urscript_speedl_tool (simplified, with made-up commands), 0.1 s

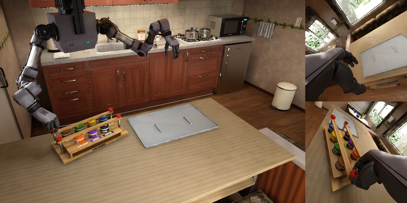R -536 706 973, 0 100 -1, 99 0 -12, 16, tips 14 32 124, 22 65 125, 5 61 124, -11 40 60, -27 38 54. L 131 459 1517, 0 100 0, -64 0 77, 66, tips 15 -6 125, 24 -88 125, 5 -87 126, -11 -40 66, -27 -38 59. Base. Camera 1673, 0 48 88, 100 -1 0

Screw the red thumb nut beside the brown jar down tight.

right: speedl(in_tool([0.009, 0.003, -0.001, 0.03, 0.00, 1.94]), a=5)
right: rq_move(252)
right: set_thumb([0.002, -0.012, 0.001])
right: set_index([0.000, 0.008, 0.009])
right: set_middle([0.000, 0.000, 0.000])
right: set_ring([0.000, 0.010, -0.017])
right: set_little([-0.001, 0.002, -0.011])
left: speedl(in_tool([0.000, 0.000, 0.000, 0.00, 0.00, 0.00]), a=5)
left: rq_move(79)
left: set_thumb([0.000, 0.000, 0.000])
left: set_index([0.000, 0.000, 0.000])
left: set_middle([0.000, 0.000, 0.000])
left: set_ring([0.000, 0.000, 0.000])
left: set_little([0.000, 0.000, 0.000])
set_base([0.000, 0.000, 0.00])
